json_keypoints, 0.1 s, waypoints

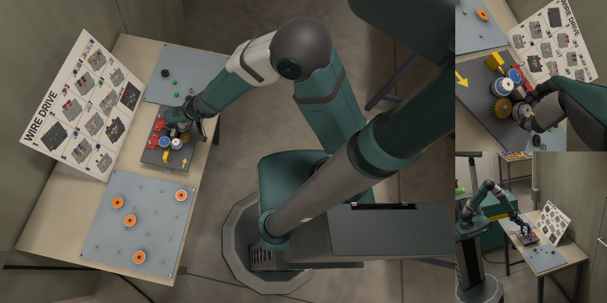R 311 440 958, 24 -10 -97, 17 98 -5, 33, tips 15 22 125, 23 70 125, 6 71 125. Base. Camera -164 330 1827, 39 -5 -92, -2 -100 5
{"arm": {"points": [282.4, 451.4, 1073.5, 306.5, 413.7, 959.0, 315.6, 466.3, 956.1], "thumb": [15.1, 22.4, 124.5], "index": [23.0, 70.4, 125.2], "middle": [6.4, 71.1, 125.4]}, "base": [0.0, 0.0, 0.000]}

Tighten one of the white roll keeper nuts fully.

{"arm": {"points": [281.8, 451.3, 1070.1, 305.7, 415.8, 955.5, 313.9, 462.6, 952.6], "thumb": [15.1, 27.4, 124.5], "index": [24.0, 66.4, 125.1], "middle": [6.4, 66.1, 125.4]}, "base": [-0.8, 0.0, 0.000]}
